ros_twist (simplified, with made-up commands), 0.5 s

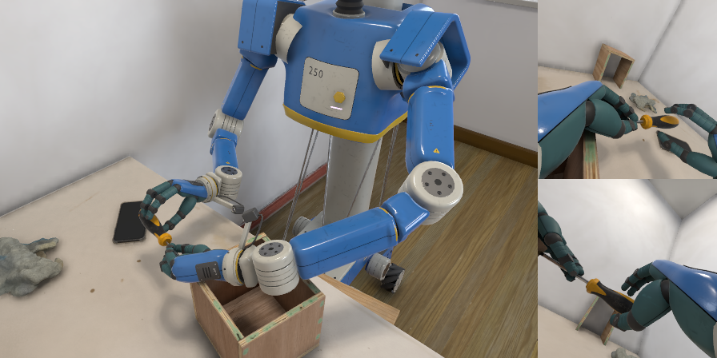R 638 -98 858, 94 -1 -35, 35 -12 93, 46, tips 15 16 125, 24 77 125, 7 77 125. L 670 1 859, -28 -88 -38, -95 31 -2, 0, tips 15 -43 124, 23 -53 125, 6 -54 125. Base. Camera 1004 483 1443, -64 -49 -59, -61 79 0

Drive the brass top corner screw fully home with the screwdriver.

right_twist: {linear: {x: 0.002, y: -0.002, z: 0.000}, angular: {x: -0.02, y: -0.01, z: 0.02}}
right_gripper: {position: 0.036}
right_thumb: {thumb_x: 0.002, thumb_y: 0.016, thumb_z: -0.002}
right_index: {index_x: 0.000, index_y: -0.006, index_z: -0.002}
right_middle: {middle_x: 0.000, middle_y: -0.006, middle_z: -0.002}
left_twist: {linear: {x: 0.000, y: 0.000, z: 0.000}, angular: {x: 0.00, y: 0.00, z: 0.00}}
left_gripper: {position: 0.000}
left_thumb: {thumb_x: 0.000, thumb_y: 0.000, thumb_z: 0.000}
left_index: {index_x: 0.000, index_y: 0.000, index_z: 0.000}
left_middle: {middle_x: 0.000, middle_y: 0.000, middle_z: 0.000}
cmd_vel: {linear: {x: 0.000, y: 0.000}, angular: {z: 0.000}}
